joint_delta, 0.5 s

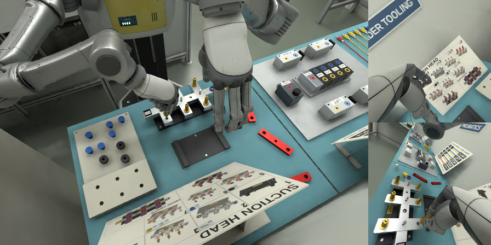R joints 71 45 -54 124 76 -70 22, 547 14 122, 0 -1 -100, 34 94 -1, 0, tips 17 39 134, 17 62 135, 7 48 68, -11 46 60. L joints 85 36 -37 98 57 -112 61, 694 92 326, 0 0 -100, -100 0 0, 104, tips 9 10 133, 25 -112 135, 7 -113 135, -11 -113 131. Torso joints 627. Base. Camera 911 -21 642, -50 13 -86, 25 97 0

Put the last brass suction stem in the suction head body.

R494497496502492503502500t500512496i502487495m500500500r500500500 L500500500501500500500500 B500500500
